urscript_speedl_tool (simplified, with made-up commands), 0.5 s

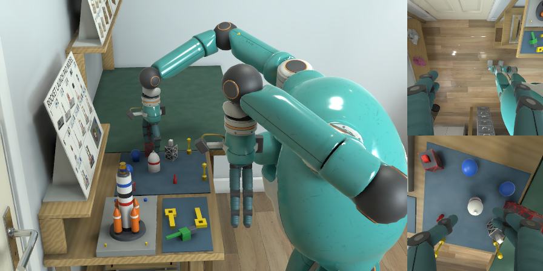R -173 833 1629, 0 100 0, -37 0 93, 62, tips 0 -40 145, 12 39 147, -12 39 147. L 67 572 887, 0 100 0, -1 0 100, 126, tips 0 75 145, 12 -74 147, -12 -74 147. Base. Camera 941, 0 44 90, 100 0 0

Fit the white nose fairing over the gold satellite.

right: speedl(in_tool([-0.001, -0.001, 0.119, 0.00, 0.00, 0.00]), a=5)
right: rq_move(188)
right: set_thumb([0.000, 0.028, -0.002])
right: set_index([0.000, -0.024, -0.002])
right: set_middle([0.000, -0.027, -0.002])
left: speedl(in_tool([0.000, 0.000, 0.000, 0.00, 0.00, 0.00]), a=5)
left: rq_move(0)
left: set_thumb([0.000, 0.000, 0.000])
left: set_index([0.000, 0.000, 0.000])
left: set_middle([0.000, 0.000, 0.000])
set_base([0.000, 0.000, 0.000])
